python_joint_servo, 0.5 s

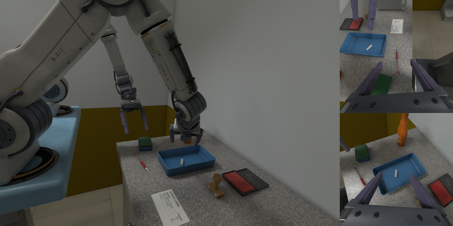R joints 9 30 118 72 38 51, 735 -112 1010, 34 55 -77, 85 -53 0, 80. L joints 3 21 139 73 41 31, 589 46 1005, 10 -63 -77, -99 -17 0, 80. Torso joints 760. Camera 432 -581 1303, 42 85 -31, 91 -41 8
right.servo_j([0.158, 0.525, 2.068, 1.262, 0.670, 0.891])
right.gripper.move(0.080)
left.servo_j([0.049, 0.368, 2.427, 1.276, 0.724, 0.542])
left.gripper.move(0.080)
torso.move(0.760)

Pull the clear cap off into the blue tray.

finish()
